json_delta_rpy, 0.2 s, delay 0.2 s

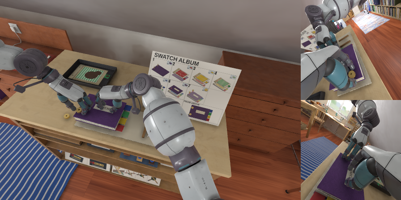R 694 3 99, -4 29 -96, -13 95 29, 26, tips 21 35 153, 30 81 154, 6 81 154. L 638 118 93, -1 1 -100, -25 97 1, 31, tips 21 -32 153, 33 -84 155, 9 -83 155. Base. Camera 369 -301 672, 61 19 -77, 37 -92 7

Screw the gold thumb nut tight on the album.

{"right": {"grip": 0.25}, "left": {"position": {"x": -1.2, "y": -0.3, "z": 0.4}, "rotation": {"roll": 0.0, "pitch": -0.2, "yaw": 11.0}, "grip": 0.25}}
